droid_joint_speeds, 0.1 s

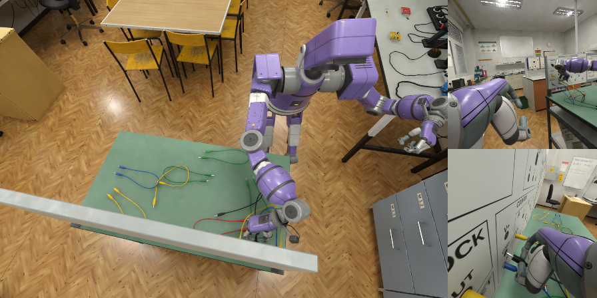R joints 106 18 -69 49 28 -104 130, 700 -274 150, 39 -9 -92, -22 -98 0, 1, tips 19 35 107, 21 55 109, 6 46 62, -10 44 55. L joints 18 44 52 118 104 -86 -1, 373 346 233, 21 -62 -75, -88 21 -42, 10, tips 18 -29 106, 17 -65 108, 6 -44 74, -10 -40 66. Torso joints 432. Base. Camera 790 -358 1018, -49 -3 -87, 2 100 -4

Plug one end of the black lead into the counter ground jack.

[0.03, -0.08, 0.00, -0.19, -0.02, 0.09, -0.06, 1.00, 0.000, 0.000, 0.000, 0.000, 0.000, 0.000, 0.000, 0.000, 0.000, 0.000, 0.000, 0.000, 0.00, 0.00, 0.00, 0.00, 0.00, 0.00, 0.00, 0.89, 0.000, 0.000, 0.000, 0.000, 0.000, 0.000, 0.000, 0.000, 0.000, 0.000, 0.000, 0.000, 0.000, 0.000, 0.000, 0.00]
